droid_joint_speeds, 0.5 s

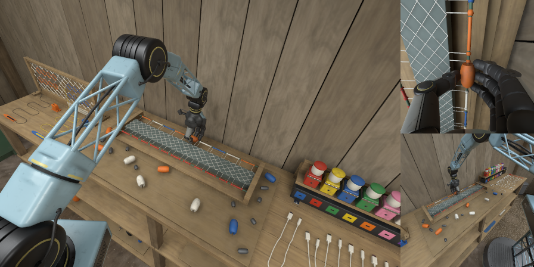R joints 22 60 -4 73 5 48 2, 796 -337 73, -2 1 -100, 87 -50 -2, 26, tips 0 -24 174, 30 20 176, 0 25 177, -30 19 176. Torso joints 604. Base. Camera -111 -324 878, 76 -4 -65, 1 -100 7

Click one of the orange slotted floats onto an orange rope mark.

[0.00, -0.07, 0.00, 0.04, 0.00, 0.03, 0.00, 0.92, 0.000, -0.016, 0.010, 0.000, 0.008, 0.004, 0.000, 0.011, 0.004, 0.000, 0.006, 0.002, 0.000, 0.000, 0.000, 0.000]
